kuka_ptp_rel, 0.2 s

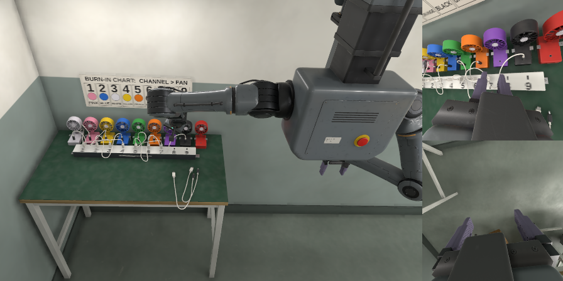R joints -25 26 -33 127 70 -97 -30, 219 -235 126, 0 0 -100, 0 -100 0, 94. L joints 42 81 -81 95 -17 -26 69, 479 568 176, 56 22 -80, -21 -89 -40, 26. Torso joints 599. Base. Camera -772 500 1133, 77 -9 -63, -7 -100 7

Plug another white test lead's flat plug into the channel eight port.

L: PTP_REL {A1 -0.42, A2 1.20, A3 -0.66, A4 1.23, A5 1.46, A6 1.56, A7 -7.50}
